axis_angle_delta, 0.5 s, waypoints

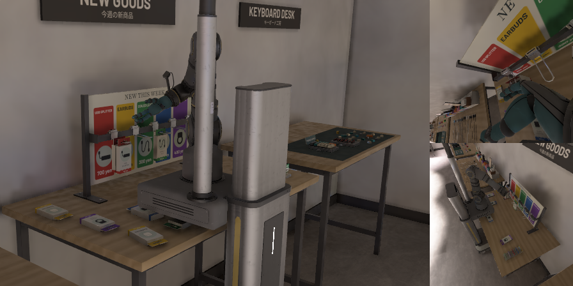R 322 12 330, -7 100 0, 64 5 -77, 70, tips 12 -2 104, 17 81 106, 3 81 105. Base. Camera -901 1277 622, 57 -79 -22, -81 -59 3

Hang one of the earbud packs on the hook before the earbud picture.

position: 1.6 6.3 -1.8; rotation: -0.41 -0.71 0.57 35.3; gripper: 7.0; thumb: 0.0 0.0 0.0; index: 0.0 0.0 0.0; middle: 0.0 0.0 0.0
base: 0.0 0.0 0.0
